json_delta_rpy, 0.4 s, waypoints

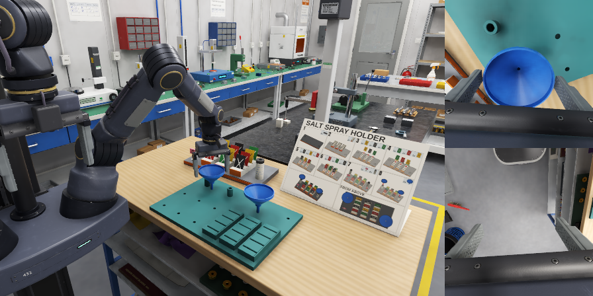R 376 -30 381, 0 0 -100, 0 100 0, 110. L 205 545 94, -1 0 -100, -49 -87 0, 110. Base. Camera 869 -176 601, -60 70 -39, 76 65 0

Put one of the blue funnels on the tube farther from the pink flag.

{"right": {"position": {"x": 0.0, "y": -0.1, "z": 0.0}, "rotation": {"roll": 0.0, "pitch": -0.1, "yaw": 0.0}}, "left": {"position": {"x": -0.1, "y": 0.4, "z": -0.2}, "rotation": {"roll": 0.2, "pitch": -0.5, "yaw": 0.0}, "grip": 0.54}, "base": {"forward": -0.1, "left": 0.1, "turn_left": 0.0}}
